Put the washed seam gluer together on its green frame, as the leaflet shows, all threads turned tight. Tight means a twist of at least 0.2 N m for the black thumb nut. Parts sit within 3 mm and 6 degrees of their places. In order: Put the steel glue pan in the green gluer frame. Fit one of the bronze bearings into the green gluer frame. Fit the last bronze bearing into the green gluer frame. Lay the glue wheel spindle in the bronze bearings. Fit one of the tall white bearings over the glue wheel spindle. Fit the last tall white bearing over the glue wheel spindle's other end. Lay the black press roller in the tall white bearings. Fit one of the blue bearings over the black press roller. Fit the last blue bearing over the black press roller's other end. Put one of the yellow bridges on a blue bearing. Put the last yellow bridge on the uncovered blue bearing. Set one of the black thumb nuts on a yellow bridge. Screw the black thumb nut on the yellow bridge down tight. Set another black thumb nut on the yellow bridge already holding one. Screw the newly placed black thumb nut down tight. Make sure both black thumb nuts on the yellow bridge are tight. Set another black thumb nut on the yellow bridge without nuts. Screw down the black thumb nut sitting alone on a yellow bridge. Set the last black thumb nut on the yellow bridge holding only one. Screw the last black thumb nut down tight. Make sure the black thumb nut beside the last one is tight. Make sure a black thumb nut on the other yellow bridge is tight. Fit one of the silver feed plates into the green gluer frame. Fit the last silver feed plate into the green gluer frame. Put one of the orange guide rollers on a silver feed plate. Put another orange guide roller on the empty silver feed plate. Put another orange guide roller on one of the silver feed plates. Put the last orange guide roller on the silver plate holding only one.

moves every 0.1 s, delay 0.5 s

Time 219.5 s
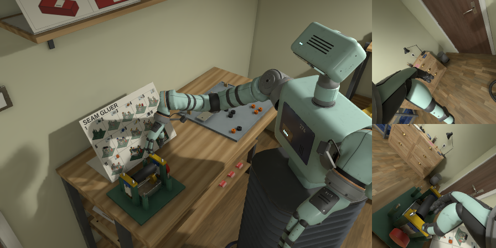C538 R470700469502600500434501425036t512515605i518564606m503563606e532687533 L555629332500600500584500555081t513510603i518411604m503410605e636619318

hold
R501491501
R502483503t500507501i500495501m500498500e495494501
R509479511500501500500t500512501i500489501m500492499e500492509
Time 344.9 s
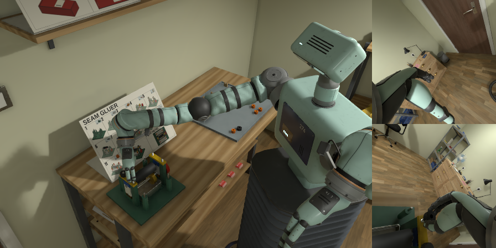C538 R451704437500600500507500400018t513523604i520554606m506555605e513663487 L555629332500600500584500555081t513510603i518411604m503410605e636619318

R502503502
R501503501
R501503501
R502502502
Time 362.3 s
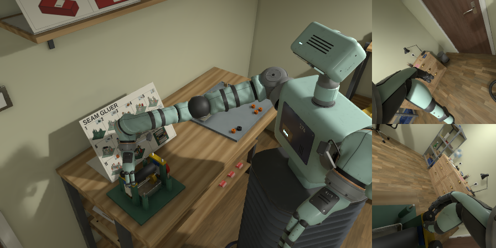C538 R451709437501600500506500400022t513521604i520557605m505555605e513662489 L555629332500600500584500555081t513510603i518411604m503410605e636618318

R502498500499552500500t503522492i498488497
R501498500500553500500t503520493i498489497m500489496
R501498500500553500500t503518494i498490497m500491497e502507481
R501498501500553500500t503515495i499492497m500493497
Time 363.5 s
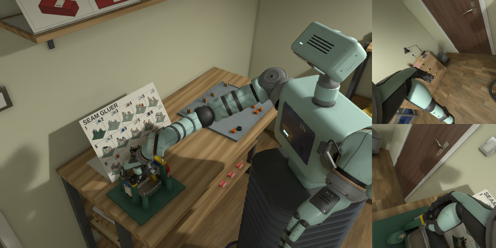C538 R451708437500600499408500539019t512523604i520554605m505554605e519675484 L556629332500600500584500555081t513510603i518411604m503410605e636618318

R502499503500449500500t501498500i500503500m500502500
R502500503500446499500t500497500i500504500m500503500
R501499501500446499500i500502500m500503500
R501498501500447500500i500501500
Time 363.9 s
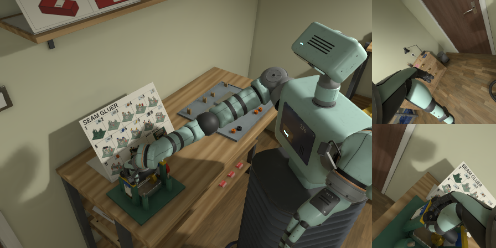C538 R450708437500600500427500569021t511522604i520556605m505556605e520673478 L555629332500600500584500555081t513510603i518411604m503410605e636618318

R501499501500446500500t501499500i500501500m500502500
R500499501499446499500t501500500
R500498502499447499500
R500497503499447500500t500502500i500499500m500499500
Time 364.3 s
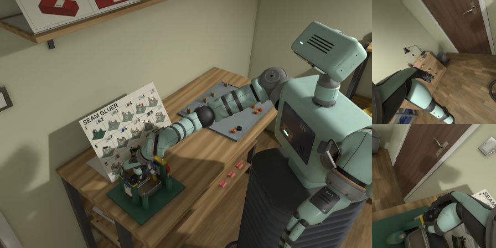C538 R451709437500600500400500510026t512519604i520558605m505558605e518677495 L556629332500600500584500555081t513510603i518411604m503410605e636618318

R500497501499452500500t500506500i500495500m500495500
R500498500499458500500
R500498500499464500500t500505500i500495500m501495500
R502498500500479500500t500503499i500499499m500500499
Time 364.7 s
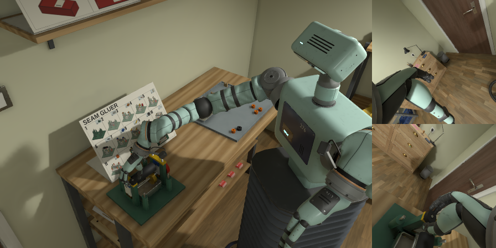C538 R451709437501600501432501427030t512518605i520560605m505560605e516673506 L556629332500600500584500555081t513510603i518411604m503410605e637618318

R503498501500497501500t501513496i499495498m500496498
R501498503501517501500t502523491i499492497m500492496
R501498503501533500500t503526490i498490497m500490496
R502498502500542500500t503525491i498488497m499489496
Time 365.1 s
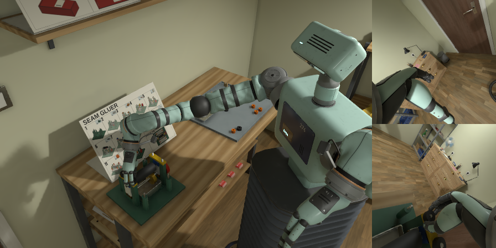C538 R450709437500600500495500400022t513522605i520557605m505556605e513663491 L555629332500600500584500555081t513510603i518411604m503410605e637618318

R502499501499548500500
R501499501499552500500i498487496
R501499501500553500500t503522492i498489496
R501499501500553500500t503519494i498490497m500491497
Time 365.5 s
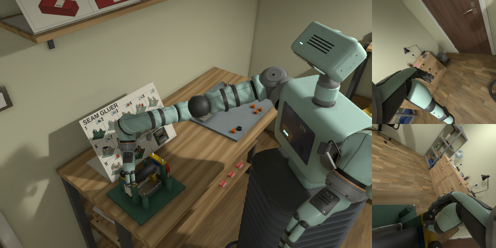C538 R450709437500600501488501401018t512524604i520555604m506555604e514669499 L555629332500600500584500555081t513510603i518411604m503410605e637618318

R501499501499554500500t502516495i499491498m501492497
R500499501500554500500t502515495m501493497
R500499501500554499500t502514496i499493498
R501499501500554499500t503514496i498494498m500495498
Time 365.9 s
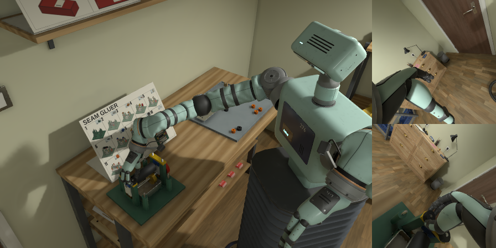C538 R451709437500600501424501435018t512525604i520555605m504555604e516673507 L556629332500600500584500555081t513510603i518411604m503410605e637618318

R501499502501553499500t504513496i498495498
R502499502502543499500i499496499
R502499502502522500500t505515496
Rt506518495i499494498m499493498
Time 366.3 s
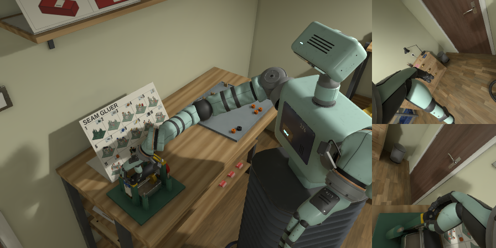C538 R451708437500600499401500511018t511523604i521554605m506555604e517674494 L556629332500600500584500555081t513510603i518411604m503410605e636618318

Rt506519494i498492497m499492497
Rt506520494i498491497m499491497
Rt503511498i499495499m500495499
Rt500501500i500499500m501500500
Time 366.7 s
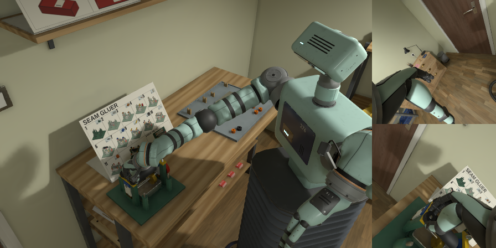C538 R450708437500600500430500571019t510523604i520554605m506555604e519669475 L555629331500600500584500555081t513510603i518411604m503410605e636618318

R501498502499489499500t500499500i500501500m501502500
R501498502499468500500t500499500i500502500m500502500
R502499502500452500500t500499500i500503500m500503500e493514552
R502499502500447500500t500499499i500503500m500503500
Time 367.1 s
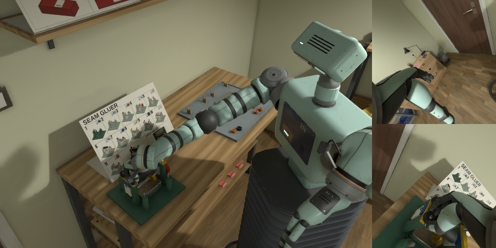C538 R451708437500600500431500573018t511523604i520554605m505554604e519669475 L555629332500600500584500555081t513510603i518411604m503410605e636618318

R502499502500446500500t500498499i500503500
R501498501499446500500
R501498500499446499500t501498500m500501500
R501498500499446500500i500501500
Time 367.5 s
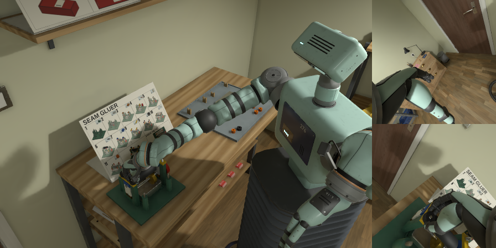C538 R450708437500600500417500555023t511521605i520555605m506556605e518673482 L555629332500600500584500555081t513510603i518411604m503410605e636618318

R500498501499447500500m500501500
R500498502499447500500i500501500
R500498502499450500500t501504500i500496500m500496500
R500498501499456500500
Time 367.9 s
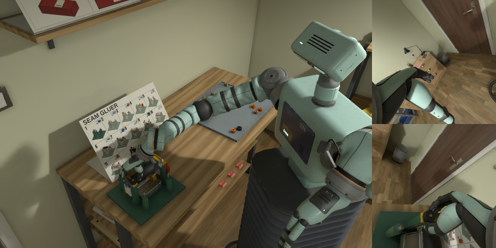C538 R451709437500600501405501467027t511519604i520559605m506559605e516674506 L556629332500600500584500555081t513510603i518411604m503410605e637618318

R500498500499460500500t501504500i500496500m500496500
R502498500500472500500t501503500i500501500m500501500
R503498501500489501500t500500501
Rt501509498i499495499m500496499
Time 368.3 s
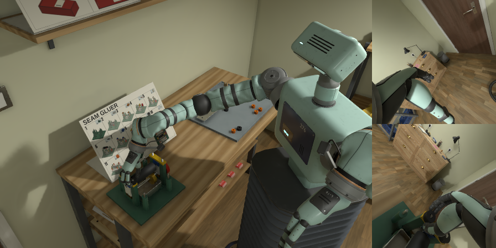C538 R451709438500600501450501413029t512518604i520560605m506560605e515671506 L555629332500600500584500555081t513510603i518411604m503410605e637618318

R502499502500502500500t502519494i498490498m499490497
R501499502501513500500t503525490i498487496m499487495
R500498502501530500500
R501498501500541500500t504524491i498487496m500488495
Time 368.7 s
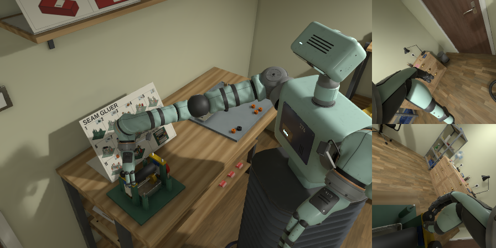C538 R450709437501600500505500400023t512521604i520557605m506557605e513662490 L555629332500600500584500555081t513510603i518411604m503410605e636618318

R501498501499547500500
R501499501499551500500
R502499501499553500500
R501499501499553500500
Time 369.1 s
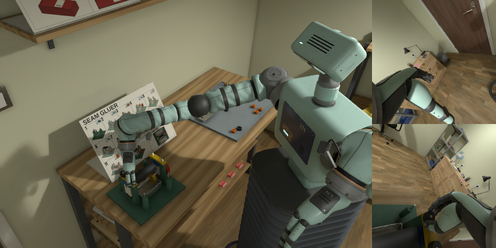C538 R451708437500600500499500400018t512524604i520555605m505555604e513664493 L555629332500600500584500555081t513510603i518411604m503410605e637618318

R501499501500553500500
R501498502500554500500
R501499502500554500500t508524491m498487495
R501498502501554500500
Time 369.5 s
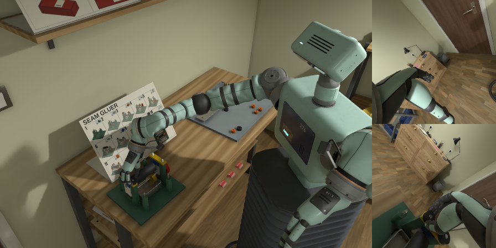C538 R451709437501600501428501431018t510524604i520555605m506555605e515671508 L556629332500600500584500555081t513510603i518411604m503410605e637618318

R501498502501554499500t510524490
R501499502501548500500
R502499502501528500500
R502498503500510500500t511525490
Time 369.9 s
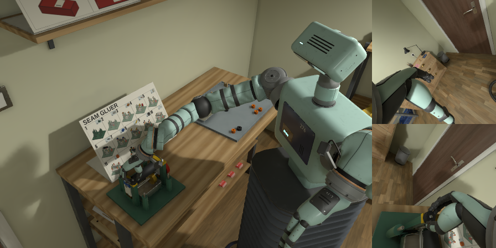C538 R451709437500600499400500505017t508524604i520554605m506555605e516672497 L555629332500600500584500555081t513510603i518411604m503410605e636618318

R502498503
hold
R502498502
hold
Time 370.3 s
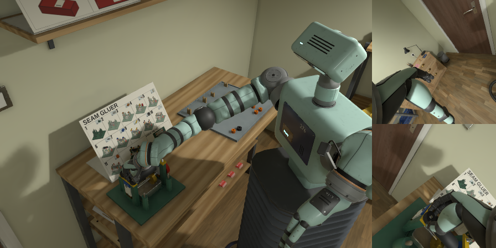C538 R450708437500600500429500570017t508525603i520553605m504554605e518668476 L555629331500600500584500555081t513510603i518411604m503410605e636618318

hold
Rt511525490i498488496
Rt510520493i498490497m500490496
Rt504508498i499496499m500496499
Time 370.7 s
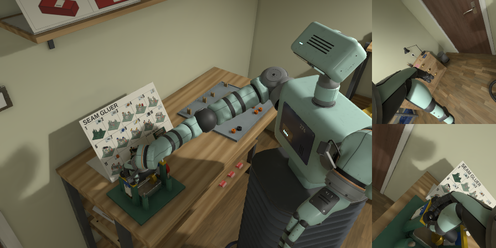C538 R451708437500600500431500573017t509524604i520554605m504554605e518668476 L555629332500600500584500555081t513510603i518411604m503410605e636618318

Rt499500500i499500500m500501500
Rt499499500i500501500m500501500
Rt500499500i500502500m500502500
Rt501498500i500502500m500502500
Rt501495500i499505500m500505500
Rt502495500i499506500
Rt503496500i500504500m501503500
hold
